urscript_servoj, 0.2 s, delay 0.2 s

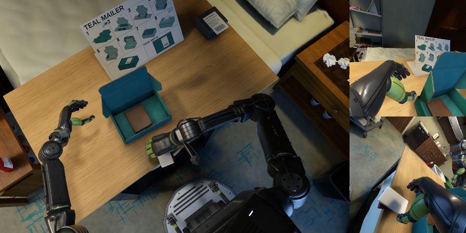R joints 65 32 -74 116 64 -63 0, 405 10 78, 13 -2 -99, 21 98 1, 80, tips 15 -1 124, 21 94 126, 4 94 125, -12 95 122, -28 96 106. L joints 81 39 -85 56 135 -35 -2, 691 168 170, 3 -77 -64, -99 8 -13, 47, tips 15 -16 125, 21 -78 126, 4 -78 126, -13 -79 122, -27 -81 109. Torso joints 359. Base. Camera 225 81 1125, 25 -18 -95, -58 -81 1
servoj([1.1363, 0.5655, -1.2939, 2.0225, 1.1164, -1.0970, -0.0020]) # right
rq_move(43) # right
set_thumb([0.015, -0.001, 0.124]) # right
set_index([0.021, 0.094, 0.126]) # right
set_middle([0.004, 0.094, 0.125]) # right
set_ring([-0.012, 0.095, 0.122]) # right
set_little([-0.028, 0.096, 0.106]) # right
servoj([1.4082, 0.6726, -1.4792, 0.9728, 2.3564, -0.6177, -0.0300]) # left
rq_move(131) # left
set_thumb([0.015, -0.016, 0.125]) # left
set_index([0.021, -0.078, 0.126]) # left
set_middle([0.004, -0.078, 0.126]) # left
set_ring([-0.013, -0.079, 0.122]) # left
set_little([-0.027, -0.081, 0.109]) # left
set_torso([0.359])
set_base([0.000, 0.000, 0.0000])

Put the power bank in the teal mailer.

servoj([1.1111, 0.5653, -1.3034, 2.0102, 1.0965, -1.0745, -0.0112]) # right
set_thumb([0.015, 0.000, 0.125]) # right
set_middle([0.004, 0.095, 0.125]) # right
set_middle([0.004, -0.077, 0.126]) # left
set_little([-0.028, -0.080, 0.109]) # left
set_base([0.000, 0.000, 0.0002])
